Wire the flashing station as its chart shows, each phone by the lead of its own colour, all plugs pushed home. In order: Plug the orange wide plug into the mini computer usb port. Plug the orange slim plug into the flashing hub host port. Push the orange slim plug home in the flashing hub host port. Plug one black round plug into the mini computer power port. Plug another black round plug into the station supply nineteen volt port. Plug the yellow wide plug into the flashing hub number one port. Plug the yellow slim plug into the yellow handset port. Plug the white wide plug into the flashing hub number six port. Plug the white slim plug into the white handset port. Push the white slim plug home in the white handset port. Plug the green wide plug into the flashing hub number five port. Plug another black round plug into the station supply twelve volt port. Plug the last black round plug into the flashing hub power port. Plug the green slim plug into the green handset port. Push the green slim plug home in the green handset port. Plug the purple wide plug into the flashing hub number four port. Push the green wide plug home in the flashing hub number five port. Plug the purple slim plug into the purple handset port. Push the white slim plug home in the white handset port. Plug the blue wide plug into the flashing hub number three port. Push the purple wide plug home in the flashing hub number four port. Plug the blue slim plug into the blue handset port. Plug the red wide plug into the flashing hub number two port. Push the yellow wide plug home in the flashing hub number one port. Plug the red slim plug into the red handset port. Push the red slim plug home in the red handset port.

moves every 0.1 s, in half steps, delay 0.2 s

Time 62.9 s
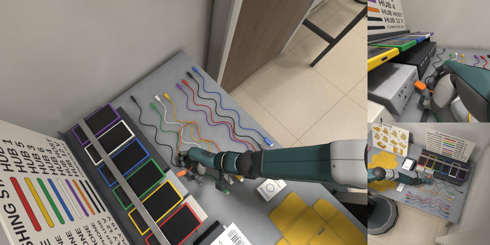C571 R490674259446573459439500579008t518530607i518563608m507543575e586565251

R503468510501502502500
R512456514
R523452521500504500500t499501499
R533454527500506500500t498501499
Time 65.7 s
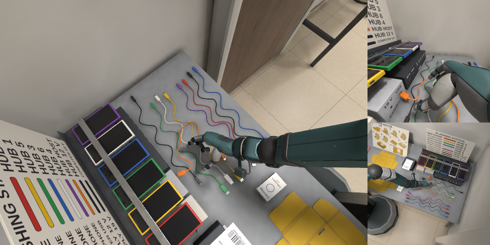C571 R501659269443573463444499583046t515505625i515589625m507543575e589545256

Rt500502500
Rt500502500i500498500
Rt500504499i500495499m500500499
Rt500502500i500500499m499500500
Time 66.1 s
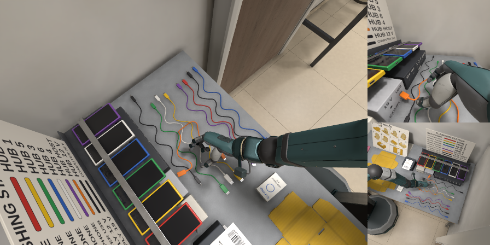C571 R501659269443573463444499583031t515514625i515577626m507543575e589545256

Ri500501500
hold
hold
R466526471497496499500t500507500i500493500
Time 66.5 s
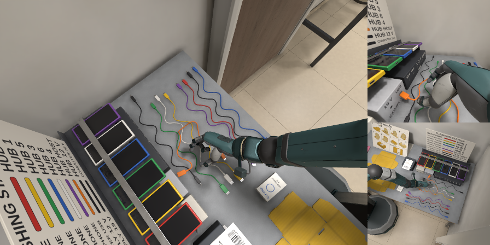C571 R501659269443573463444499583028t515517624i515576625m506543574e589545256

R437546448496492500500t500502500i500498500
R448540455t501509499i501492499m501500498
R479514482t500505500i500495500m501500500
Rt500504500
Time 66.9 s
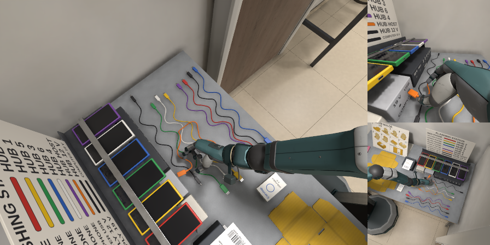C571 R493665262444572459441501581023t515520625i515574625m506543574e587552253

Rt500503500i499497500
Ri500498500
Rt501510498i501490498m500500498
Rt500503499i500497499m499501500
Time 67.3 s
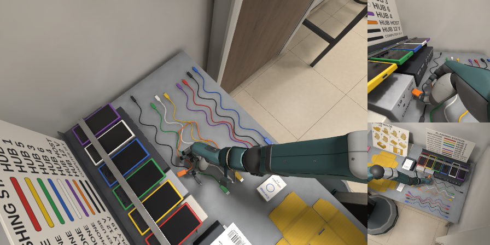C571 R493665262444572459441501581016t515525624i515569625m507543574e587555252

Rt500509498i501491498m500500498
Rt500499500i500500501m500500501
Rt500506499i501494499m500500498
R500500500t500495502i499505502m500500502
